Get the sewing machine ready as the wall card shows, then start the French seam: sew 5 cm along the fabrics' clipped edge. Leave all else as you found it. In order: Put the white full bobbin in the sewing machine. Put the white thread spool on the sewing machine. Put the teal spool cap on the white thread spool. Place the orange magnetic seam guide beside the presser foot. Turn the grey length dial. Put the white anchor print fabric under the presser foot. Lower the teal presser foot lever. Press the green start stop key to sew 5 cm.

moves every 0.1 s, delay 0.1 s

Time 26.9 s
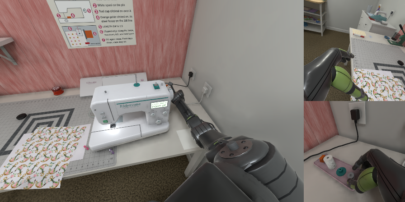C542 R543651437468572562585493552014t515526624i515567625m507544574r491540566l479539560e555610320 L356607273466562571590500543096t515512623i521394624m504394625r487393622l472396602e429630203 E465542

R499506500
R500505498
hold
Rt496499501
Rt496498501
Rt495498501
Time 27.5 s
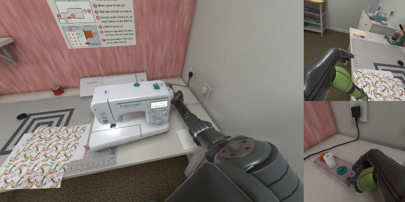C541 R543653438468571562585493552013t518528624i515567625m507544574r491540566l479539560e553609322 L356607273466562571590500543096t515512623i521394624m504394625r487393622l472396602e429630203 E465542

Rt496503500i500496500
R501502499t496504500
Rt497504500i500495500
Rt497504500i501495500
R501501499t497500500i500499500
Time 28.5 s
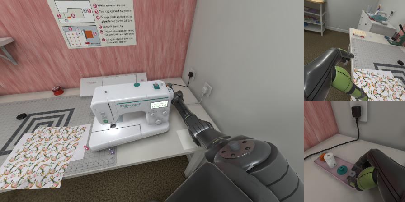C542 R543653438468572562585493552006t518532624i516562625m507544572r490540563l479539557e553609322 L356607273466562571590500543096t515512623i521394624m504394625r487393622l472396602e429630203 E465542

Rt498511497m500500497r500500497
Rm500500497l500500498
Rm500500497r500500497l500500498
R501500499
R501495499m500500497r500501497l500501498
R501489498e508499499
R503477495500499500500t499510497i501491498m500500497l500501498
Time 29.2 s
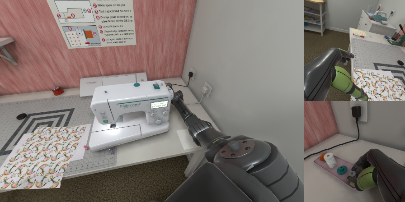C542 R543653438468572562585493552006t517532624i516562625m507544566r491540559l479540553e553609321 L356607273466562571590500543096t515512623i521394624m504394625r487393622l472396602e429630203 E465542

R505468488500497501500t500506499i500495499m500501498r499501499l500501499
R508465477500493502500m500501500r499502500l500501500
R508469466500490502500i501494498
R505475457500490502500t501508498i501492498
R502482453500490503500t501509497r500501499e545499467
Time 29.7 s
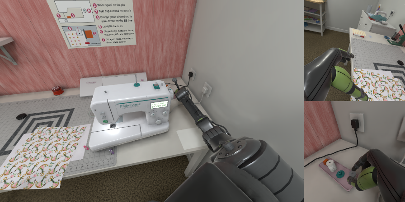C542 R545638428461571559580494560007t516532625i515563625m507545564r490542557l478541552e569611313 L356607273466562571590500543096t515512623i521394624m504394625r487393622l472396602e429630203 E465542

R501486452499490503500t501510497i501490498m500500499l500500499e543495466
R501487451499491502500t502511497i502489497e538494465
R502487451500491502500t501510497e535493463
R502488453500491502500r500500499e531491463
R501490462500492502500e523491470
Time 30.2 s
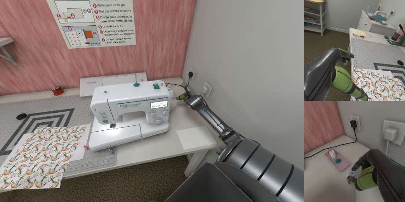C542 R546630402449570551569498572006t518533624i515562626m507545563r490543556l478541551e591609294 L356607273466562571590500543096t515512623i521394624m504394625r487393622l472396602e428630203 E465542

R500493473500495502500e515493478
R500496486500497501500e508496488
Rt500509497i501491497
Rt500505498i500494498
Rt500504499i500496499m499500501r500500501l501500501
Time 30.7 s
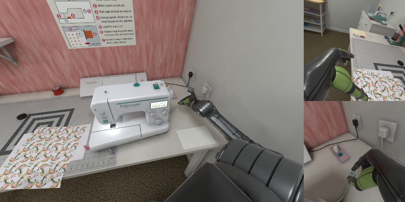C542 R546627390443568546563500578006t518532624i516562625m507545563r490543556l478541551e598606284 L356607273466562571590500543096t515512623i521394624m504394625r487393622l472396602e428630203 E465542

Rm499500502r500499502l501499502
Rm500499503r500499503
R499500499
R499501500
hold
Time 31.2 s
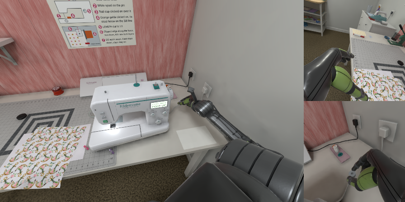C542 R546627390443568546563500578007t518532624i515563626m507544566r490542559l479540553e598606284 L356607273466562571590500543096t515512623i521394624m504394625r487393622l472396602e428630203 E465542

hold
hold
R499501499 L499502499
R499507499e500509500 L499509499e500509500
R500514499e501516501 L499516499e499517501
R500517499e501519501 L500517499e498520501
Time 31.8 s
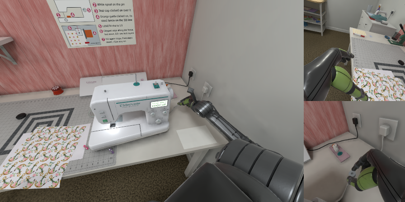C542 R546628390443568546563500578007t518532624i515563626m507544566r490542559l479540553e597605284 L356608273466562571590500543096t515512623i521394624m504394625r487393622l472396602e429629203 E465542

R499512500e500514501 L500512500e499514501
R499505500 Le500507501
hold
L499500499
hold
hold
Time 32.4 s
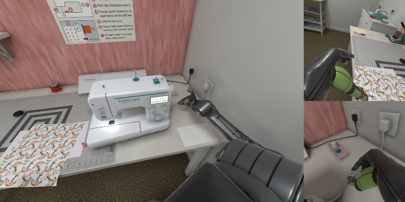C542 R546627390443568546563500578007t518532624i515563626m507544566r490542559l479540553e598606284 L356607273466562571590500543096t515512623i521394624m504394625r487393622l472396602e428630203 E465542

B499501500
B493505501
B482512502
B470521502
B461528503
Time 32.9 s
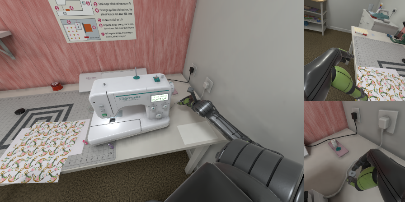C542 R546628389443569545562500578007t518532624i515563626m507544566r490542559l479540553e598606284 L356607272466562571590500543096t515512623i521394624m504394625r487393622l472396602e428630203 E465542

B456532504
B455532504
B458529503
B465524503
B476517502
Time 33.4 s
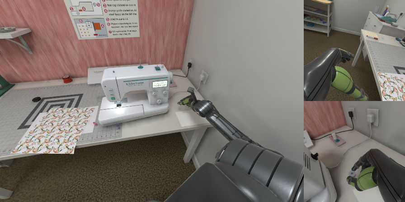C541 R546627391443568546563499578007t518532624i515563626m507544566r490542559l479540553e598606288 L356607274466561571590500543096t515512623i521394624m504394625r487393622l472396602e429630207 E465542

B489508501
hold
hold
hold
hold
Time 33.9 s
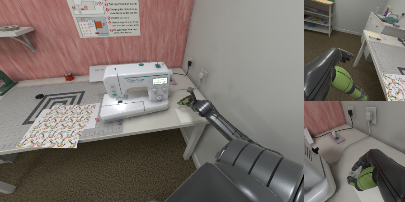C542 R546628390443569546563500578007t518532624i515563626m507544566r490542559l479540553e598606284 L356607273466562571590500543096t515512623i521394624m504394625r487393622l472396602e428630203 E465542

hold
hold
hold
hold
R493495495501497500500
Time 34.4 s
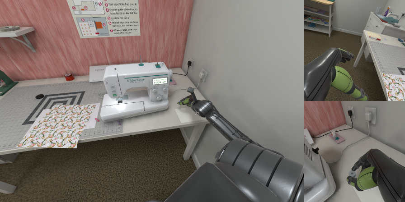C542 R546627390443568546563500578007t518532624i515563626m507544566r490542559l479540553e598606284 L356607273466562571590500543096t515512623i521394624m504394625r487393622l472396602e428630203 E465542

R484489488503493500500
R475482482504489500500
R468478478505487500500e508492497
R463480478505486500500
R458484481504486501500
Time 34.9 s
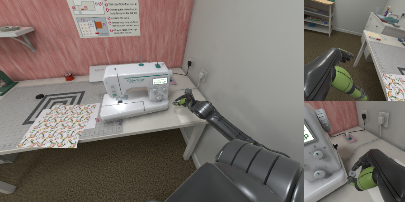C542 R534620382436566540548494588007t518532624i515563626m507544566r490542559l479540553e600604283 L356607273466562571590500543096t515512623i521394624m504394625r487393622l472396602e428630203 E465542

R456489485504487502500i501495498l500500501
R454492489503488502500e491503516
R453495491502489502500t501506498i501494498e488505520
R453497492502490503500t500505499e483509520
R453499493502491503500t500507499l500500499e479512519
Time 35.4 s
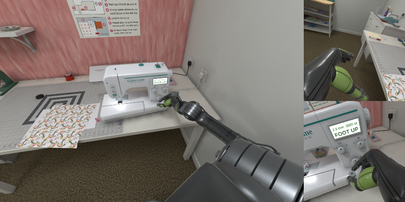C542 R508615374426561527527490596006t518532624i515562625m507544566r490542559l478540554e596605290 L356607273466562571590500543096t515512623i521394624m504394625r487393622l472396602e429630203 E465542

R452499494501491503500t500508498i501492498m500501499r500500499l500501499
R452500495501491503500t501509498i501491498m500501498r500501498l500501498
R453501497501491503500t500510497i501490498
R452502498501491502500t501511497i502489497m500500498r500501498
R452503499501491502500l500500499
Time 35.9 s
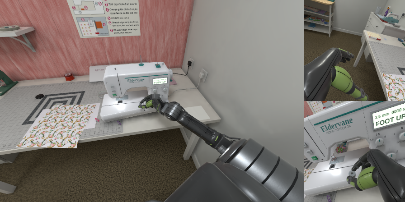C542 R482615371419556515511489599006t518532624i515562625m507545564r490543557l478541552e582613300 L356607273466562571590500543096t515512623i521394624m504394625r487393622l472396602e429630203 E465542

R452504500501492502500
R454504501500493502500
R464503502500494502500
R476502502500495502500
R488501501
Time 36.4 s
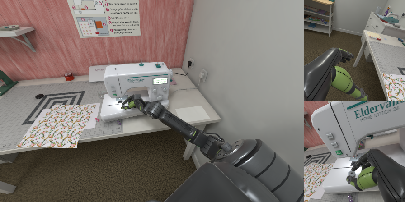C542 R458618371416554504497488599006t519532625i516562625m507545563r490543556l478541551e564617308 L357607273466562571590500543096t515512623i521394624m504394625r487393622l472396602e429630203 E465542

Rt500509497i501491497m500501499
Rt499506498i500495498
Rt499504499i500496499m499500501r500500501l501500501
Rm499499503r500499502l501500502
hold
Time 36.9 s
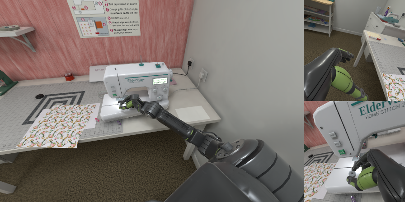C542 R456618372415553503496488599007t518532624i515563625m507545563r490543557l478541552e561617309 L356607273466562571590500543096t515512623i521394624m504394625r487393622l472396602e429630203 E465542

R501499499l501499501
R502499499
hold
hold
hold
R497503502500499499500
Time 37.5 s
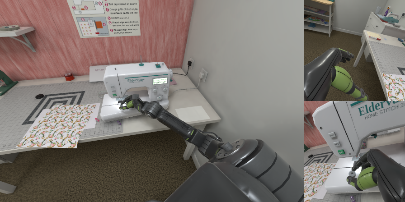C542 R457618372415553503496488599007t518532625i515563625m506544565r490542558l479540553e562617309 L356607273466562571590500543096t515512623i521394624m504394625r487393622l472396602e429630203 E465542

R494506506499498499500e497495508
R491507513498498500500e494492513
R490507519498498500500
R491504523t501505499i501494499m500500501r500500501l500500501
R493501526501499500500t501507498i501493498
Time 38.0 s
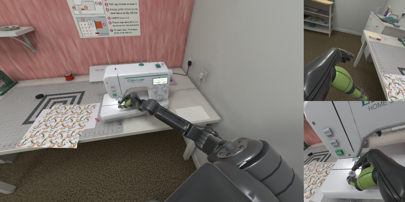C542 R452622378416554499493491599007t518532625i515563625m506544565r490542559l479540553e559614314 L356607273466562571590500543096t515512623i521394624m504394625r487393622l472396602e429630203 E465542

R494499525502499499500t501508498i501492498m501500500r500500499l500501499
R495500523502500498500t500507498i501493498m500500499
R497502518503499497500t500507498i501492498r499501498
R498503512504499495500t499504499i500495499
R500502506504499496500m500500501r500500501l500500501
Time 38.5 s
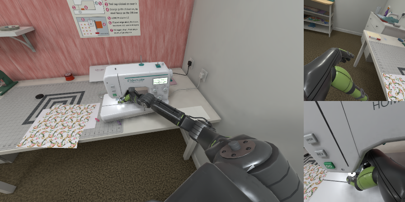C542 R450623391418557499490487599006t518532624i515562625m506544565r490542558l479541552e553608322 L357607273466562571590500543096t515512623i521394624m504394625r487393622l472396602e429630203 E465542

R500502500
R501501499501500499500t500505499l500499501
hold
hold
hold
hold
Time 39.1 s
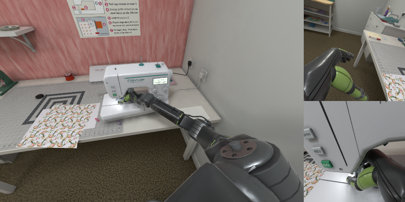C542 R450625392420560500489485598007t518531625i515562626m506544566r490542559l478540553e552607323 L357607273466562571590500543096t515512623i521394624m504394625r487393622l472396602e429630203 E465542

R500498499
hold
R499498499
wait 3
R501499498
R501500497
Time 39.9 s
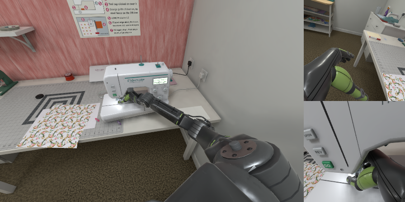C542 R449624392420560500489485598007t518531625i515562626m506544566r490542559l478540553e552607323 L357607273466562571590500543096t515512623i521394624m504394625r487393622l472396602e429630203 E465542

R501500498
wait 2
Rt500504499i500497499m500500501
Rt500501500i500499500
Rt500499500i500501500m500500499
Rt500497500i500503500m500500499
Rt500497500
hold
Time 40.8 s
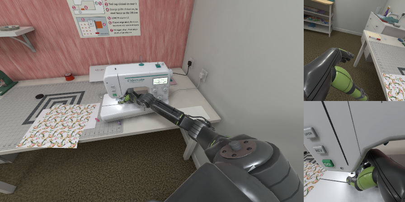C542 R449625391420560500489485598009t518530625i515564626m507544565r490542559l478540553e552607323 L357607273466562571590500543096t515512623i521394624m504394625r487393622l472396602e429630203 E465542

hold
Ri499502500
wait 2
Ri499502500
R501496499499501501500i499503500
R501493496498501503500
R504492486496501505500
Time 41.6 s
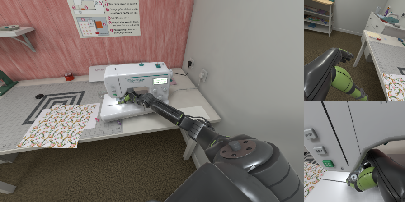C542 R449624391419559500490486598012t518528625i515566625m507544565r490542559l478540553e552608323 L357607273466562571590500543096t515512623i521394624m504394625r487393622l472396602e429630203 E465542

R508494474495502505500t499500500i500500501m500500502r500500502l500500502
R513495469496502503500t498500500i500498500m500501504r500499504l500499504
R517497470497501500500m500500504r500499505e523506486
R522498482496500498500r500499504l501499504
R523498494495500497500m500500502r500499503l501500502
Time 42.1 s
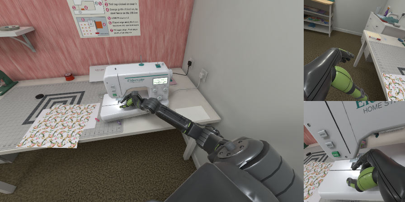C542 R456622378416555498493493600012t516528625i515566626m507544569r490541563l478539557e560612316 L357607273466562571590500543096t515512623i521394624m504394625r487393622l472396602e429630203 E465542

R514498499t499500500i500499500m500500502r500500502
Rl500500501
Rm500500502r500500501
R500498499m499500502
R500498500499500500500
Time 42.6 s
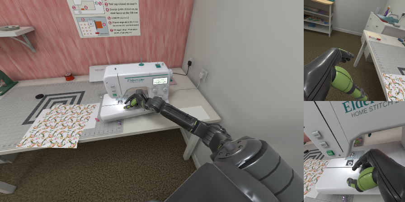C542 R461621377418557496493497600012t515528625i515566626m507544571r490540566l478539559e566610316 L356607273466562571590500543096t515512623i521394624m504394625r487393622l472396602e429630203 E465542

R500499503498501498500m500500502
R499499507497502495500m500500502
R497499515497502494500
R495499521497502494500
R492500517498502496500
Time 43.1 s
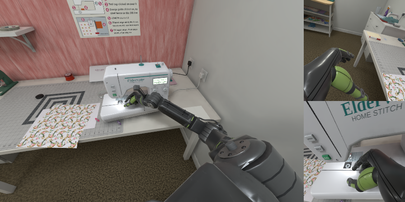C542 R460622383422562496496502600012t515528625i515566626m506543574r490540566l478539560e563608319 L356607273466562571590500543096t515512623i521394624m504394625r487393622l472396602e429630203 E465542

R488500510
R486499503
R486498498
R487500497500500499500
R488502497500500497500
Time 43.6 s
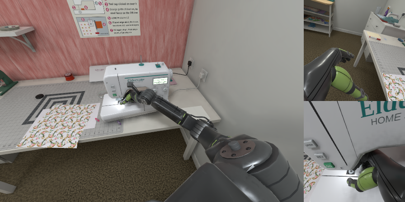C542 R453622386423564496497503600012t515528625i515566626m506543574r490540566l478539560e554607322 L357607273466562571590500543096t515512623i521394624m504394625r487393622l472396602e429630203 E465542

R490504497501500496500
R493505497501500496500
R499500495
R505493493500500501500
R512489486500500503500
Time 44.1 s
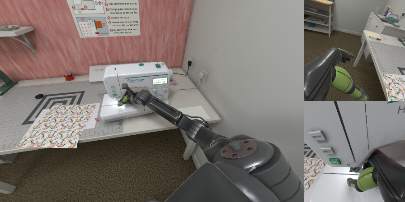C542 R450624385426568496497503600012t515528625i515566626m506543574r490540566l478539560e550608323 L357607273466562571590500543096t515512623i521394624m504394625r487393622l472396602e429630203 E465542

R517489480500500503500
R516492481500500502500
R511496486500500502500
R505498493e509498498
Re504497501
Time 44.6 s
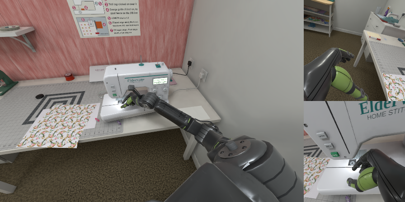C542 R457620377423563496497503600012t515528625i515566626m506543574r490540566l478539560e559610319 L356607273466562571590500543096t515512623i521394624m504394625r487393622l472396602e429630203 E465542

hold
hold
R511496498502501500500t500495500i500505500
R523494497503503501500t500491500i500509500
R536493497503505502500
